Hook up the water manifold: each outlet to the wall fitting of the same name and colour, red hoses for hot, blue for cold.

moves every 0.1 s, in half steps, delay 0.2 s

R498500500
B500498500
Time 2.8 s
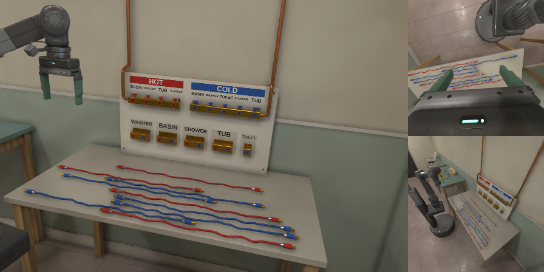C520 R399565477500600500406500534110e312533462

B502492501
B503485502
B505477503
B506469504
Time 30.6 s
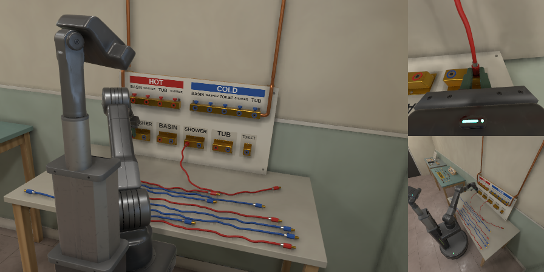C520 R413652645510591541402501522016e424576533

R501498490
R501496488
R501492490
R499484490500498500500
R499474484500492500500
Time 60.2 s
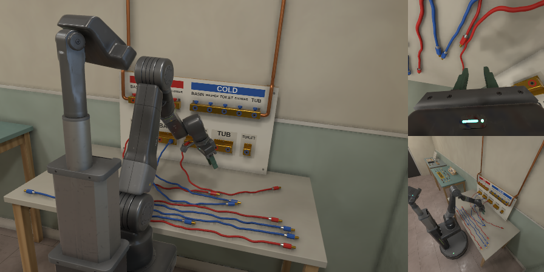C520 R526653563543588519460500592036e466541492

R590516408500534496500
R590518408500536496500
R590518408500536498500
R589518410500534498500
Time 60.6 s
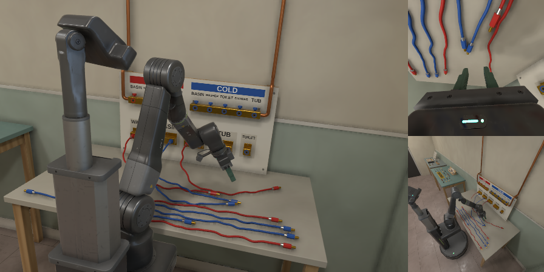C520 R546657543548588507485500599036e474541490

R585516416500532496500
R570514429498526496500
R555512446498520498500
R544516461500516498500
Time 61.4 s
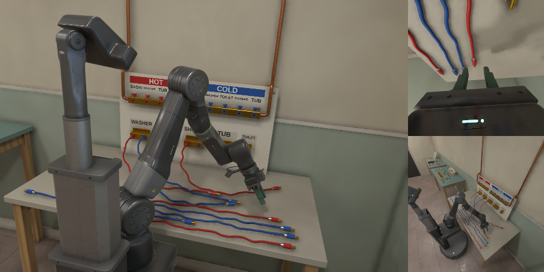C520 R574665516549587489521500598036e493547489

R512520495
R506510498
R502502498
hold
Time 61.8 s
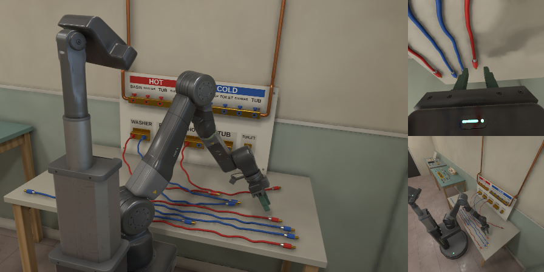C520 R578671514549586489522500597036e499550491

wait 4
R496498500
hold
R496498500
hold
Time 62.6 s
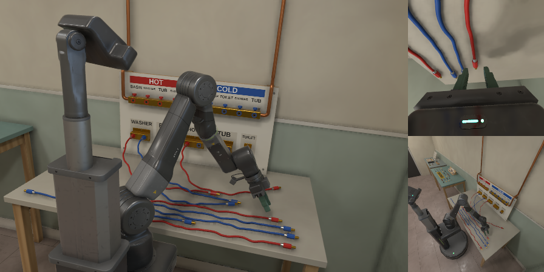C520 R578671514549586489522500598036e499551491

hold
R502504498
R506512496
R513524491
R521532489500500502500
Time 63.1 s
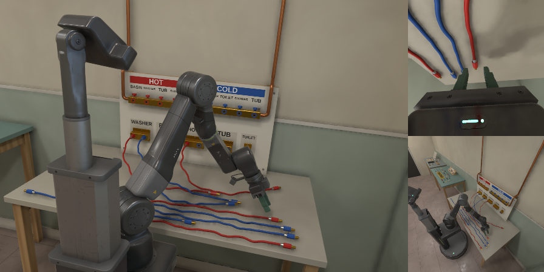C520 R579672514549586489522500598036e500551491

R523536491
R522534493
R516526493
R510516495500500500464
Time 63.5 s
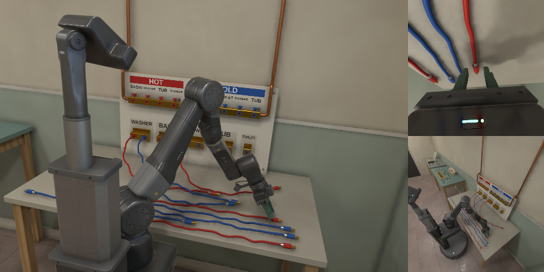C520 R583679512548587489522500598036e506555493

R502508498
hold
hold
hold
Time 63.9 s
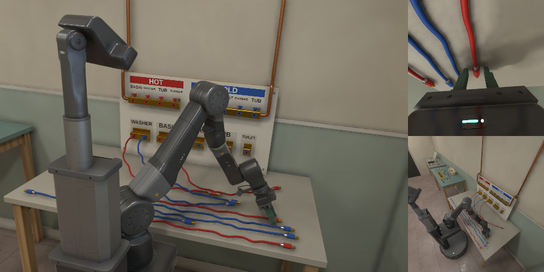C520 R585683512548587489522501598036e510558494

hold
hold
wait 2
R498488498500498498500
R496472498
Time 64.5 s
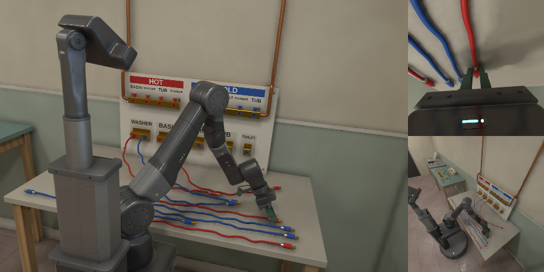C520 R585683512548587489522501598016e510558494

R492448501500494500500
R487430509500490500500
R470422532500482500500
R450426559500476500500
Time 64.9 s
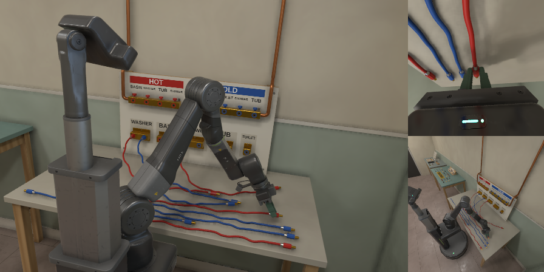C520 R585675512549587490519500598016e506555492

R433444582500472500500
R424464595500468500500
R422472597500462500500
R420474599500458500500
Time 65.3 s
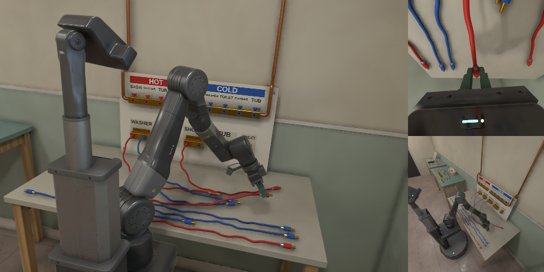C520 R573661526550586500500500600016e492547489

R420472599502452500500
R420472601502446502500
R420472601500444502500
R418472601500444500500
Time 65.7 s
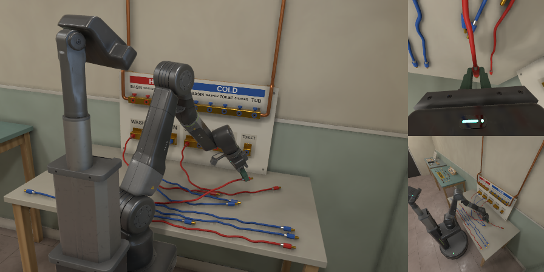C520 R556656548548586516467500594016e481544491

R420472601500448500500
R422474599500452502500
R422476601500452502500
R426480601502452500500
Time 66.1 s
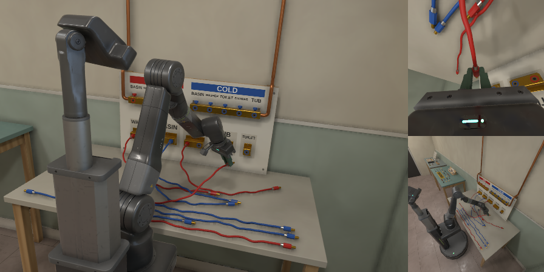C520 R539650571538586534432501574016e474543493

R442498594502452500500
R459514585500450502500
R478524570500458502500
R491522555500468500500
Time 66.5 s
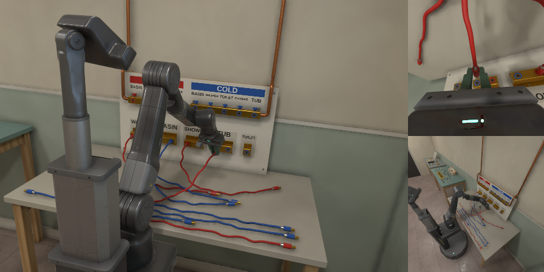C520 R525648592523586545411500545016e471545499

R501514544500478500500
R505506540500486500500
R506502532
R505500520502498500500
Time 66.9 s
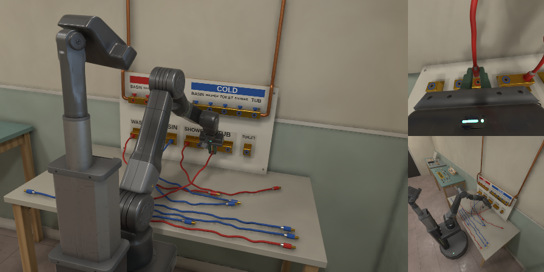C520 R523652605512587549403500524016e474551509

R503496512502498500500
hold
R500498502
hold
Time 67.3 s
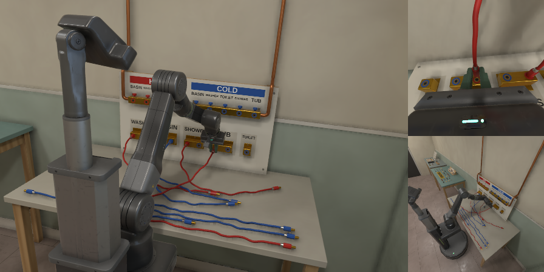C520 R524653609511586550402500522016e476554512

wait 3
R500498500
R500498504498500500500
R502498506496500500500
R503498508496498500500
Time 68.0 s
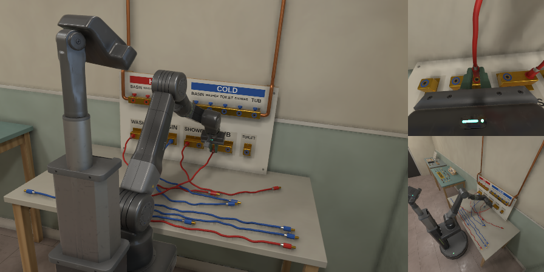C520 R524653610511586550402500522016e476554513

R503498508496498500500
R503498508496500500500
R501498508
R501498510
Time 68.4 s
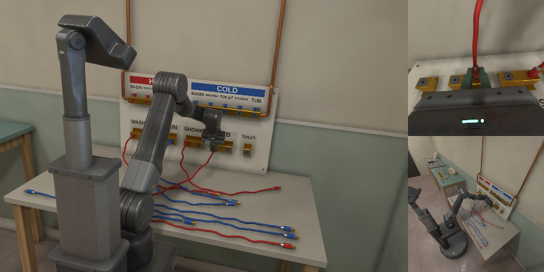C520 R525653612510588547402500521016e476555515

R501498508
R503498508
R503498510
R501498510
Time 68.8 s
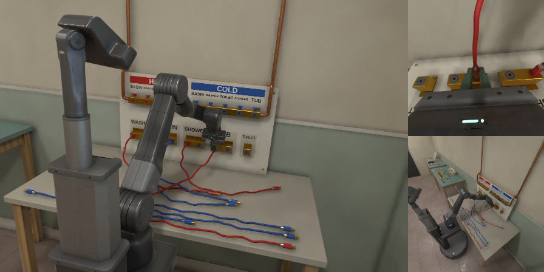C520 R525653614510588546402500522016e477557517

R501498510500500500500
R503498514500500500500
R503498516
R503498514500500500500
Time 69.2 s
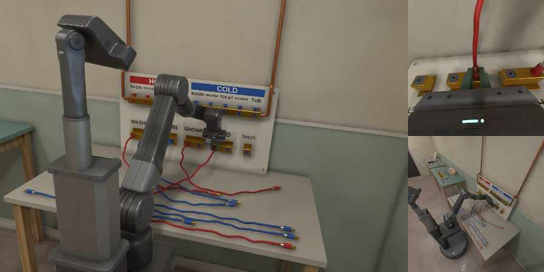C520 R526653615510589545402500522016e477558518

R503498518
R503498522
R506498524
R506496528504500498500
